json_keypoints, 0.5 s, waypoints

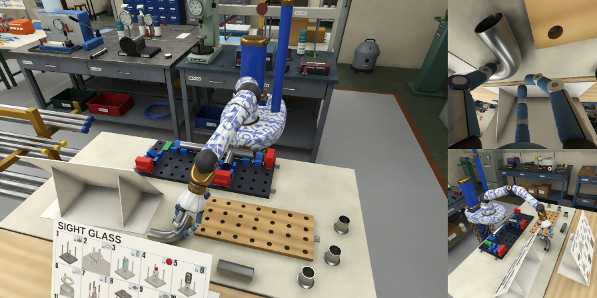R 793 -63 59, 47 -24 -85, 70 69 19, 39, tips 0 -56 147, 12 7 147, -12 6 147. Base. Camera 1297 224 818, -77 -21 -60, -25 97 -1
{"arm": {"points": [736.0, -33.6, 160.7, 772.1, -83.2, 53.4, 813.3, -42.2, 64.7], "thumb": [0.0, -56.2, 146.8], "index": [11.5, 6.9, 146.7], "middle": [-11.6, 6.5, 146.6]}, "base": [0.0, 0.0, 0.000]}

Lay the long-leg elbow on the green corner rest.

{"arm": {"points": [743.7, -46.9, 129.0, 779.7, -96.6, 21.6, 821.1, -55.4, 33.0], "thumb": [0.0, -56.0, 146.8], "index": [11.9, 6.6, 146.8], "middle": [-11.9, 6.8, 146.7]}, "base": [0.0, 0.1, 0.000]}
